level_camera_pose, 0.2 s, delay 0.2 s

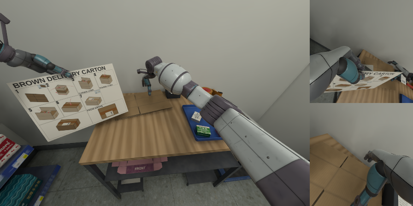R -67 438 733, -2 99 -12, -31 10 95, 119, tips 21 -32 141, 30 148 141, 6 149 141. L -421 202 481, 80 58 16, 50 -50 -71, 0, tips 20 -47 153, 32 -62 154, 6 -67 154. Base. Camera 535, 0 61 79, 100 0 0
R483609433498599488469510595119t500500500i500500500m500500500 L395550370580558516550450429000t500500500i500500500m500500500 B500500500

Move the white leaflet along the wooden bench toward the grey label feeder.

R478611435498599489468510594119t500499499 Lt510473488i497515493m500509496
